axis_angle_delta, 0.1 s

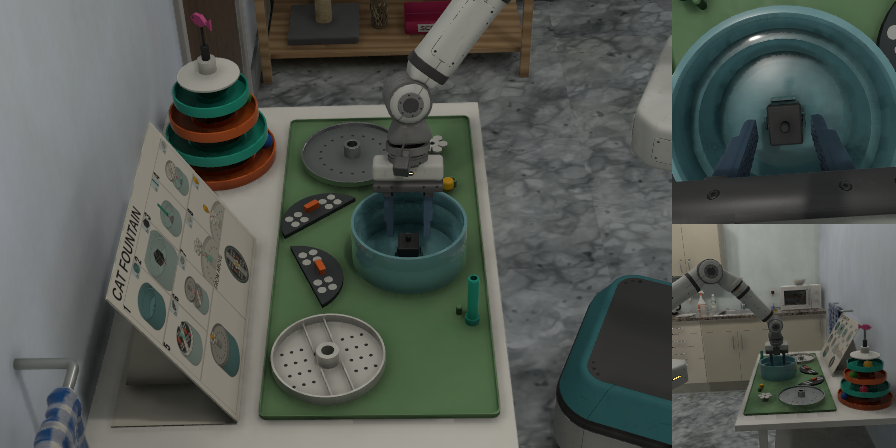R 451 511 64, -10 24 -97, 93 36 0, 48. Camera -81 1809 1241, 35 -69 -64, -91 -42 -5

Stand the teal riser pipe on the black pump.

position: -1.2 0.5 3.5; rotation: 0.83 0.31 -0.47 4.3
